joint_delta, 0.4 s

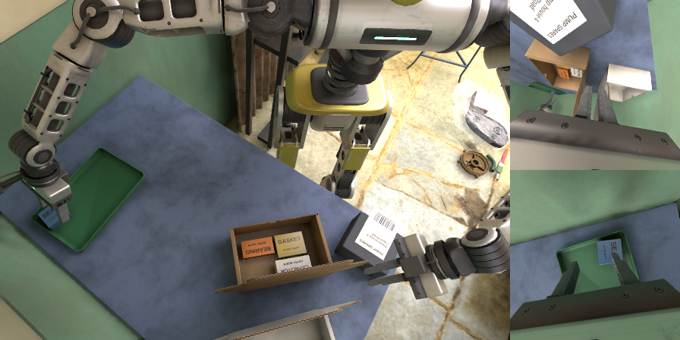R joints 41 89 -79 59 112 -35 -2, 320 -730 82, 31 -23 -92, -58 -81 1, 60. L joints 52 34 -65 93 83 -54 145, 478 12 146, 13 -69 -71, 98 19 0, 12. Torso joints 466. Base. Camera 553 -257 802, -44 3 -90, 0 100 3

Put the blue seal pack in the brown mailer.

R479494490448565517475500 B500500500
